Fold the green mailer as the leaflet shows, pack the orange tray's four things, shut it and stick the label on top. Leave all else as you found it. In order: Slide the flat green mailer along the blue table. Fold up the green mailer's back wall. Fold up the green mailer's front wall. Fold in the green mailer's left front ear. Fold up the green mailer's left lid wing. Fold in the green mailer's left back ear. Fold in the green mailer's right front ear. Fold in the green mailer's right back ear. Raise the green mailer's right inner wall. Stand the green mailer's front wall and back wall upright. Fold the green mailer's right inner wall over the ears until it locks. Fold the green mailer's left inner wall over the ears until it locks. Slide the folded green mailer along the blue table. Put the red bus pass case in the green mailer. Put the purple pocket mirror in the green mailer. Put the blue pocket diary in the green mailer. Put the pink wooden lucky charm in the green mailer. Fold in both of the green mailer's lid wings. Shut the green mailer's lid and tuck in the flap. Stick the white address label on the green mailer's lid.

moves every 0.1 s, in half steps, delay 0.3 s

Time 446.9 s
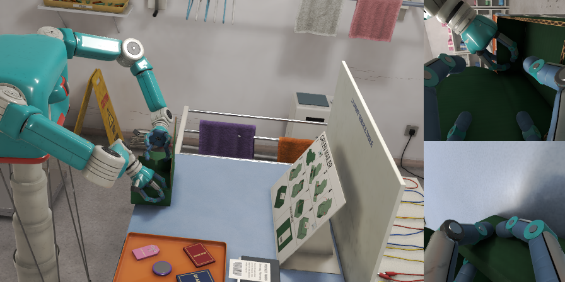C529 R479756622568573496453549573012t500489621i511500620m500514619r485500621e444689557 L471740665500514401428569510078t500546623i546500623m500454624r455500624e435679752

Rt500499500i501500500m500501500r499500500
Rt500498500i502500500m500502500r498500500 Lt500510500r488500498
R502500501t500497500i503500500m500503500r497500500
Rt500496500i504500500m500504500r496500500
Rt500490501i508500501m500509502r492500501
Rt500490501i510500502m500512503r490500502 Lt500509499r487500498
Rt500493501i507500502m500513504r493500502
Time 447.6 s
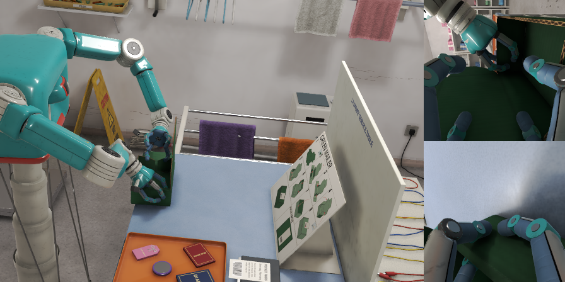C529 R479756622569573496453549573018t500486622i515500621m500517619r482500621e444689558 L471740665499514401428569510078t500547623i546500623m500454624r455500623e435679752

Rm500511503r498500501 Lt500508499
Rm500508502r502500500
Rm500505501r502500500 Lr486500498
hold
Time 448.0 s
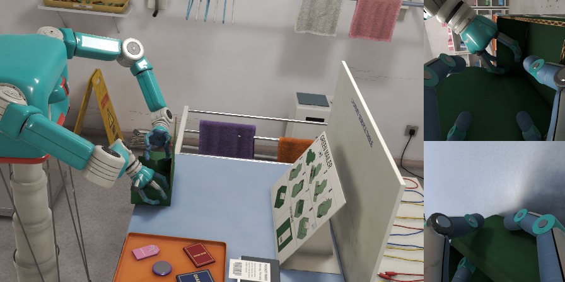C529 R479756622569573496453549573039t500477623i523500623m500530623r474500623e444689557 L471740665499514401428569510078t500546623i546500623m500454624r455500623e435679752

R500512500m500501500
R497528501499502497500m500499500
R496530500m500496500r502500500
Rm500493499
